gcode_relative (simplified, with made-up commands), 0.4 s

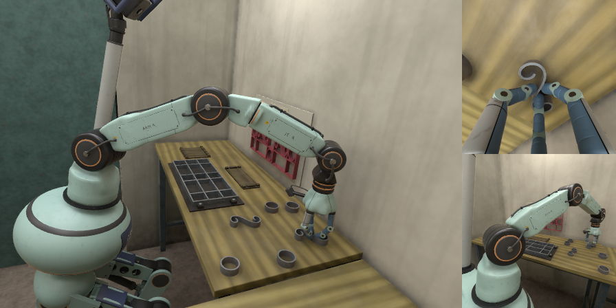R 606 -204 22, 0 0 -100, 92 39 0, 9, tips 0 -13 147, 11 7 147, -10 6 146. Base. Camera 210 -833 507, 18 92 -34, 98 -17 8

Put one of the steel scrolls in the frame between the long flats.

G91 G1 X0.4 Y-0.4 Z-3.3 A0.0 B0.0 C0.0 S1.1
M100 (thumb) 0.0 -0.9 -0.2
M100 (index) -0.3 -0.4 -0.6
M100 (middle) 5.1 -3.2 -0.2
